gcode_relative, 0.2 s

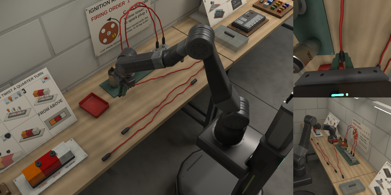R 552 278 58, 8 20 -98, -100 1 -8, 16. Base. Camera -219 813 1118, 47 -43 -77, -70 -72 -3

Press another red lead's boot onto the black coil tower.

G91 G1 X4.4 Y-0.9 Z19.0 A-6.9 B-2.7 C3.3 S0.3
